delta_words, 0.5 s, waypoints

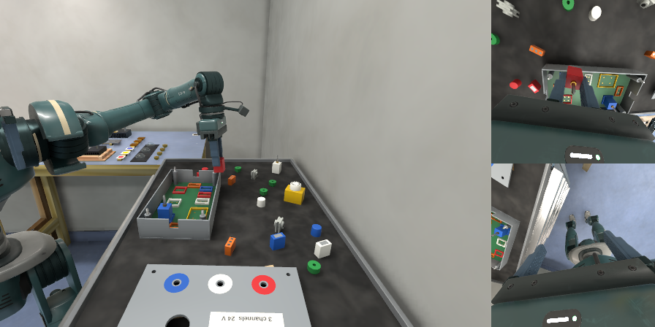R -396 156 332, 0 100 0, -68 0 -73, 110. L -71 260 675, 11 99 -8, -14 -7 -99, 26. Base. Camera 1457, 1 37 93, 100 -3 0

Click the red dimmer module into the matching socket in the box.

R right 0 L left 112 down 17 away 5 tipaway 2 ccw 8 tipleft 4 close 12 B500500500
